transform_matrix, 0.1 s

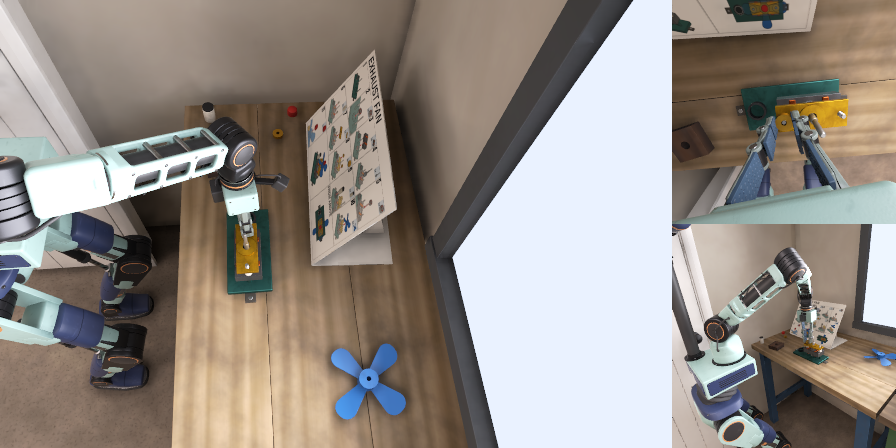R 505 -31 110, 1 0 -100, 16 -99 0, 25. Base. Camera 568 -545 1058, 12 46 -88, 99 -11 8
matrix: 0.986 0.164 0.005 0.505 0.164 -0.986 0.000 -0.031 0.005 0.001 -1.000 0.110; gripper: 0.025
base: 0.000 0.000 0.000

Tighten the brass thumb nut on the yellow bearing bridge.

matrix: 0.999 0.046 0.001 0.503 0.046 -0.999 0.001 -0.032 0.001 -0.001 -1.000 0.110; gripper: 0.016
